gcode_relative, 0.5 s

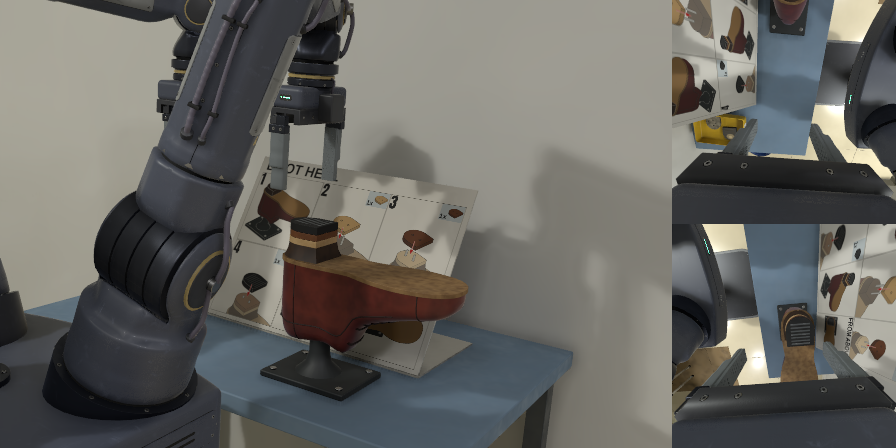R 372 -170 295, 0 1 -100, 100 -3 0, 110. L 405 56 284, 0 0 -100, -100 3 0, 75. Base. Camera -563 -766 470, 85 49 -21, 51 -86 6

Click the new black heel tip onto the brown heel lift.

T1 G91 G1 X-13.4 Y-1.3 Z20.2 A-0.3 B0.4 C0.0 S109.9
